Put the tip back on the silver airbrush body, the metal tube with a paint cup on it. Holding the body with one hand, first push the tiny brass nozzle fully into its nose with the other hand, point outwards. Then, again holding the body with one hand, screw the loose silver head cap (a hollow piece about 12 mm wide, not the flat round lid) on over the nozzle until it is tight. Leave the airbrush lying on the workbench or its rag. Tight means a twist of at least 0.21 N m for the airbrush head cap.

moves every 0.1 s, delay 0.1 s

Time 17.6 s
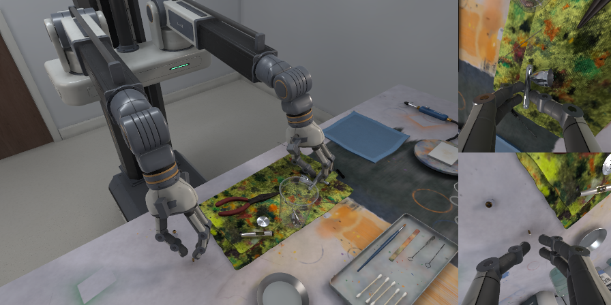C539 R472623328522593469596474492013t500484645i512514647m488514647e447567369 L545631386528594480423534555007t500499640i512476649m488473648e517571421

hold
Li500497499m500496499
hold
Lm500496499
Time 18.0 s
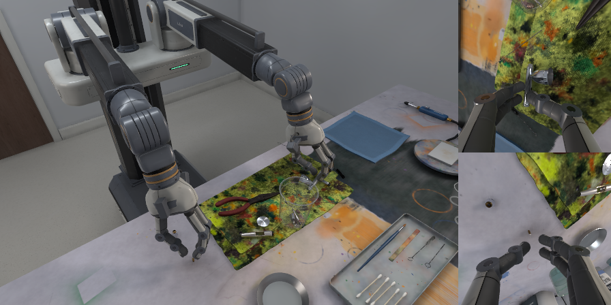C539 R472623328522593469596474492013t500484645i512514647m488514647e447567369 L545630386527594480423534555004t500495638i512477649m488472648e517571421

Li500497499m500495500
Li500496499m500494500
Li500496499m500494500
Li500495500
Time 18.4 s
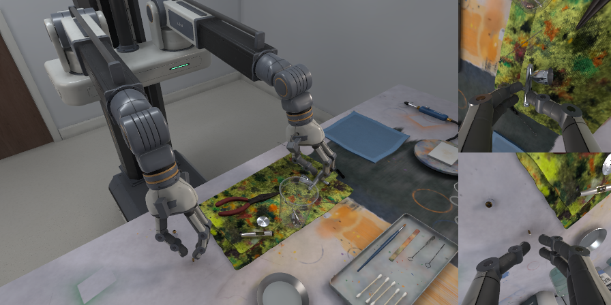C539 R472623328522593469596474492013t500484645i512514647m488514647e447567369 L545630386527594480423534555008t500495638i512473647m488467647e517571421

Li500494500
Li500494500
Li500494500
hold
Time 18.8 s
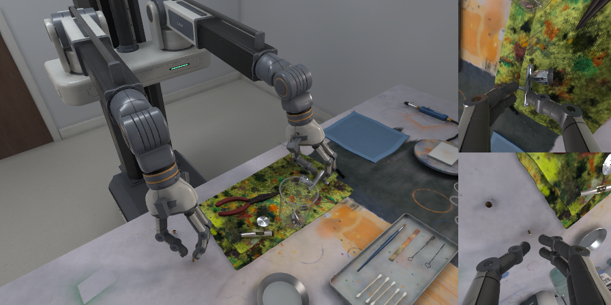C539 R472623328522593469596474492013t500484645i512514647m488514647e447567369 L545630386527594480423534555013t500496638i512467647m488463647e517571421

hold
L498502503500502500500
L497506504500503500500
L497509503
